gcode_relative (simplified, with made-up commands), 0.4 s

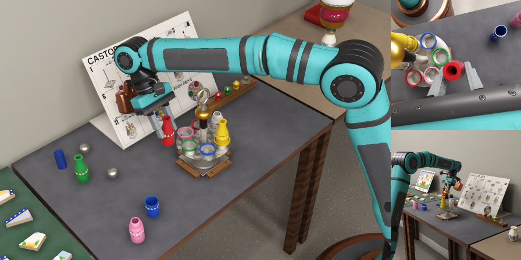R 567 492 149, -46 -16 -87, -34 94 0, 35. Camera -358 830 1009, 68 -31 -66, -43 -90 -2

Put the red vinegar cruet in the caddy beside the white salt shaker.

G91 G1 X31.8 Y-74.7 Z3.5 A0.0 B0.0 C0.0 S28.6
